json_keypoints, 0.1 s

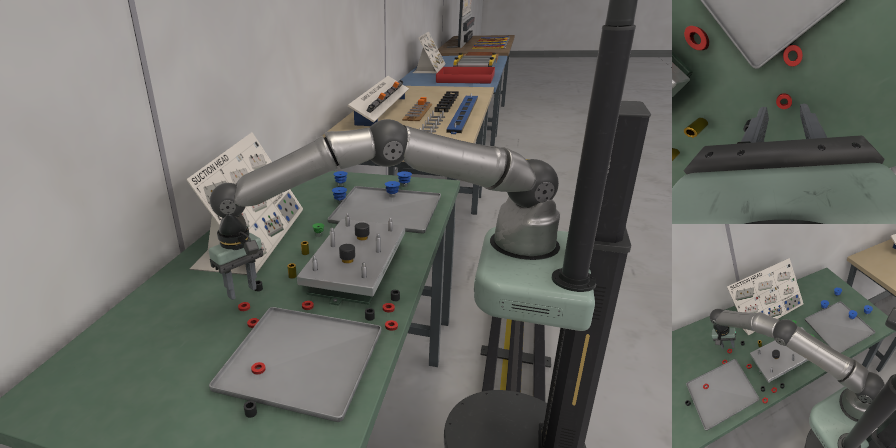R 647 360 55, 0 0 -100, 48 88 0, 46. Base. Camera 60 1218 700, 33 -84 -44, -94 -35 -5
{"arm": {"points": [646.5, 360.2, 175.4, 631.0, 331.4, 55.4, 662.6, 389.1, 55.5]}, "base": [0.0, 0.0, 0.000]}

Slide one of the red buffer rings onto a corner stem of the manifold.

{"arm": {"points": [646.8, 359.9, 157.9, 631.3, 331.0, 37.9, 662.9, 388.7, 37.9]}, "base": [0.0, 0.2, 0.000]}
